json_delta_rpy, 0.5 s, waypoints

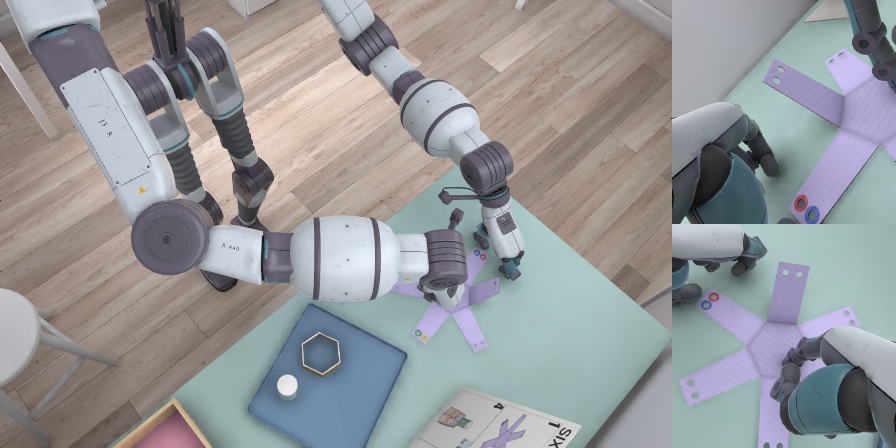R 686 70 857, -57 -2 -82, 79 26 -56, 0, tips 44 96 117, 41 138 149, 7 50 80. L 760 271 801, 9 11 -99, -97 24 -6, 29, tips 24 -24 133, 24 -92 135, 9 -54 93. Base. Camera 853 -400 1932, -31 35 -88, 68 73 6

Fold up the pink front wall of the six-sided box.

{"right": {"position": {"x": -0.8, "y": -1.0, "z": -4.9}, "rotation": {"roll": -0.7, "pitch": 1.2, "yaw": 0.0}, "thumb": {"thumb_x": 0.4, "thumb_y": 1.0, "thumb_z": -0.2}, "index": {"index_x": -1.0, "index_y": 2.0, "index_z": 0.0}, "middle": {"middle_x": 0.0, "middle_y": 0.0, "middle_z": -0.1}}, "left": {"position": {"x": 2.6, "y": -11.8, "z": -2.2}, "grip": 0.25, "thumb": {"thumb_x": 0.0, "thumb_y": 0.1, "thumb_z": 0.5}, "index": {"index_x": -0.3, "index_y": 0.5, "index_z": -0.1}, "middle": {"middle_x": 0.0, "middle_y": 0.0, "middle_z": 0.1}}}
